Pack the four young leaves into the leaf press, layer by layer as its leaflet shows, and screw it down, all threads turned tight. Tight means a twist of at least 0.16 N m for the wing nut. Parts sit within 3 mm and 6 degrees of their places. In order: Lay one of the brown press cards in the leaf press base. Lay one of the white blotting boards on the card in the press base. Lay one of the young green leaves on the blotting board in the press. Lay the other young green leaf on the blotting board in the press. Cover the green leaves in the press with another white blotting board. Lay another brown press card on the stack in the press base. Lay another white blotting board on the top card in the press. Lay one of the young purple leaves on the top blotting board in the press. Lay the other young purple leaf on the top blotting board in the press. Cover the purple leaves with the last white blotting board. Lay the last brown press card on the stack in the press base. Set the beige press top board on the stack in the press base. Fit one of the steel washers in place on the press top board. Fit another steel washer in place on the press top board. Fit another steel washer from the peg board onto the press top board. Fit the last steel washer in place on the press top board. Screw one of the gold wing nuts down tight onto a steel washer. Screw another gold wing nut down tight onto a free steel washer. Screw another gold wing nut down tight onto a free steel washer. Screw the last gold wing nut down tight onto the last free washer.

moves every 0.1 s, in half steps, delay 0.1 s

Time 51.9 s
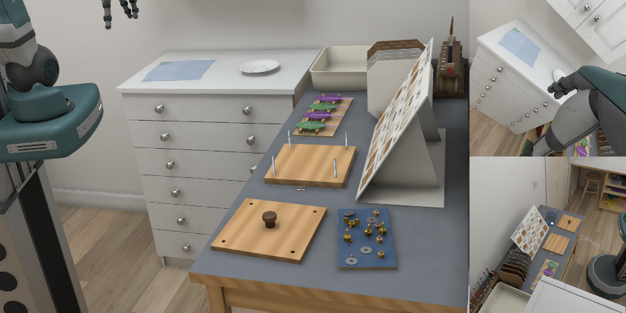C525 R409577656499600500541500591096t515488623i521606624m504606625e368497551

hold
E492500
E471500
E439499
E405498
E376498
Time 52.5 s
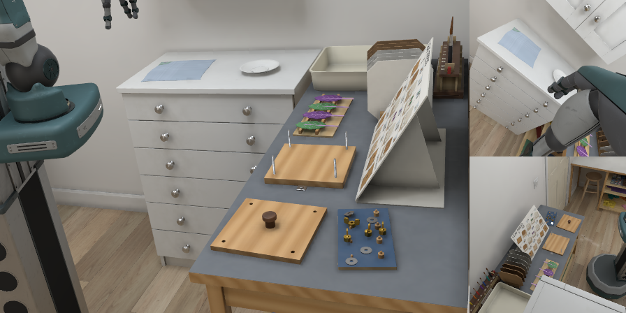C525 R409577656499600500541500591096t515488623i521606624m504606625e368497551

E356498
E346498
E348498
E362498
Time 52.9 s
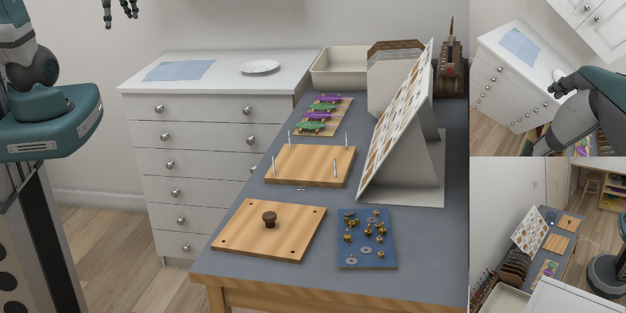C525 R409577656499600500541500591096t515488623i521606624m504606625e368497551

E386498
E419499
hold
hold
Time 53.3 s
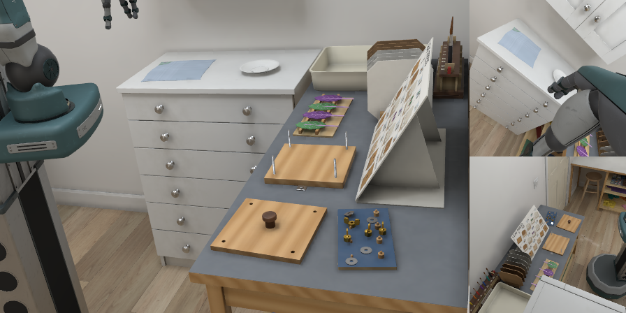C525 R409577656499600500541500591096t515488623i521606624m504606625e368497551

hold
hold
hold
hold
hold
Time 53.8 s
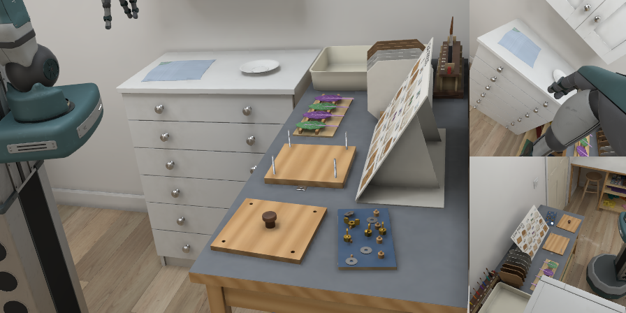C525 R409577656499600500541500591096t515488623i521606624m504606625e368497551

R552508475497510495500t500509501i500491501m500491500
R607518448494520490500t500512501i500488501m500488500
R632524432492526490500t500513501i500487501m500488500
R634524424492526490500t500512500i500489500m500488500
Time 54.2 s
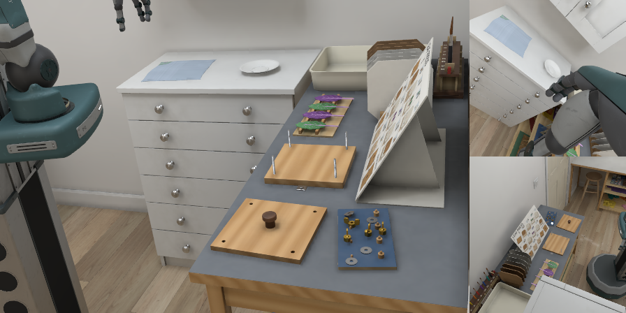C525 R423579649503600498549500587083t515498624i521595626m504597625e366496552

R629522414491524487500t500512500i500489500m500488500
R623522403491524487500t500512500i500490500m500488500
R618522391490524489500t500512500i500489500m500488500
R610524383488526491500t500510500i500488500m500488500
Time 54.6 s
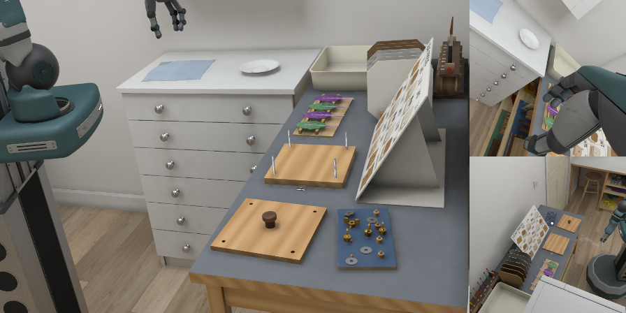C525 R447584633509599491563501577055t515512625i521582626m504582625e366496558

R600522374488524493500t500509500i500488500m500488500
R592522367488524493500t500509500i500487500m500488500
R581522360488524493500t500510500m500488500
R570522353488524493500t500510500i500493500m500494500
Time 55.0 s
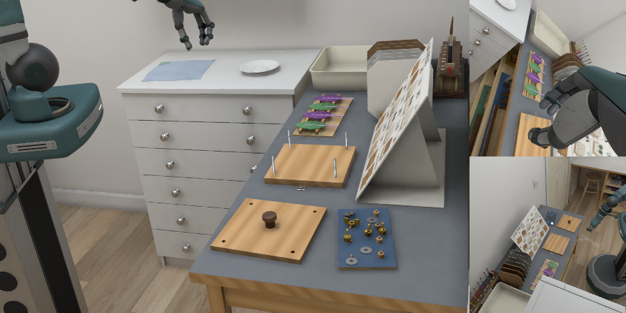C525 R466589609511598482576504565028t515523625i521566626m504567626e369495563

R557522348487524494500t500500499i500497499m500499499
R546522345486524496500t501508498i500491498m500496499
R534522341486524498500t500503500i500499500m500498500
R526522341486524498500t501508498i500495498m500498499
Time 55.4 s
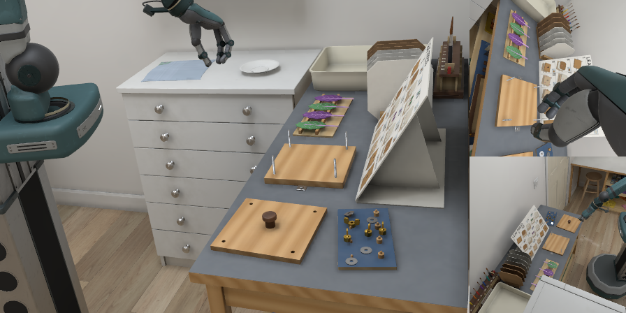C525 R477593580509596472586506551014t515531624i521558625m504561625e373495566

R512522340486522498500t501517494i499490496m500495497
R500520338485522500500t500501500i500499500m500499500
R487522339485522500500t500504499i500498500m500498500
R479522341485524500500t500503500i500499500m500499501
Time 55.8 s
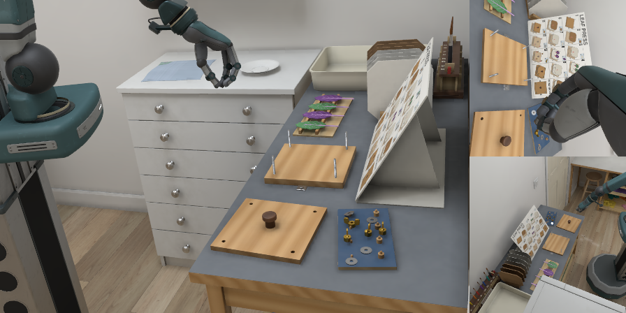C525 R479597549504593463593510535002t516540622i521554624m504558624e378495566

R463522343487524503500t499494502i500506501m500502501
R450520346486524505500i500507502
R437520350486522505500m500503501
R429520357488522505500
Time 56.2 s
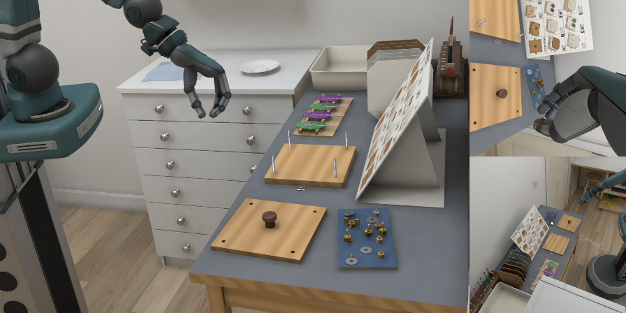C525 R471602519495589455597514519010t515535624i521560625m504560625e382495563

R417520364488524507500
R407522369488524507500
R396522379490522508500
R387520387489522510500
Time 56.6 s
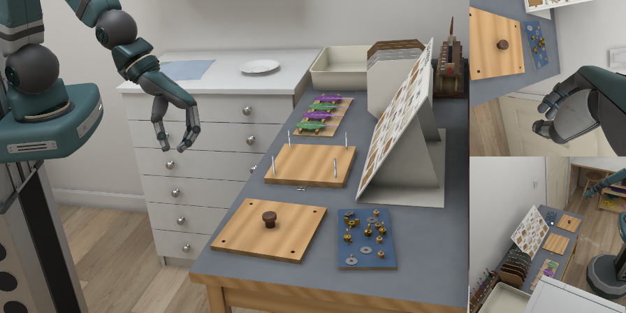C525 R455606493484586451598519502012t515533624i521560625m504561625e384496559

R379520395491522510500
R373522404491524510500
R366522414491524510500
R359520423493524511500
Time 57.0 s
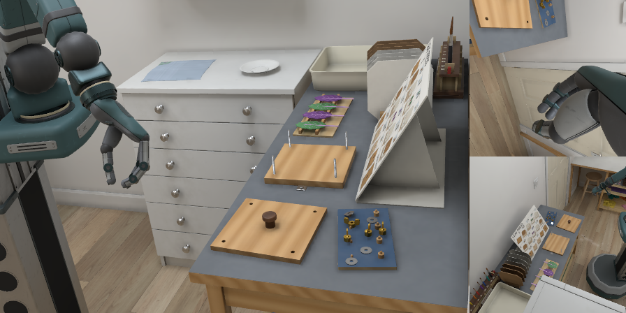C525 R431610474471581450596525485012t515533624i521560625m504561625e383496554

R355520430493524512500
R364520436495522511500
R408512459496514507500
R457504482
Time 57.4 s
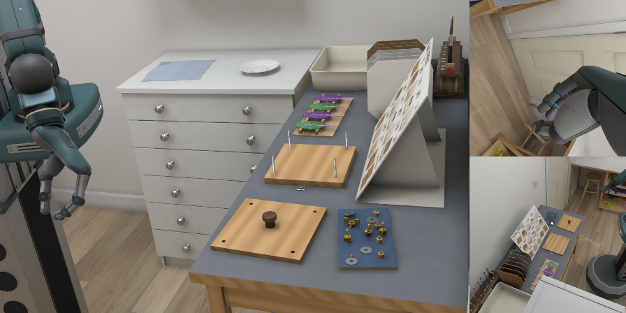C525 R405614461457577453590531469012t515533624i521560625m504561625e381497548

hold
R492500500499500502500
hold
hold
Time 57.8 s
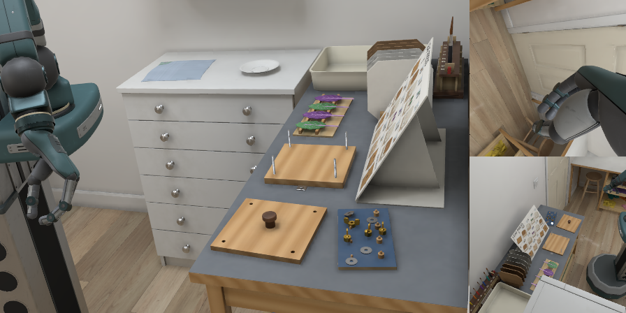C525 R402614460456576452589532468012t515533624i521560625m504561625e381497547

B501500504
B503500511
B505500521
R502500501 B507500529
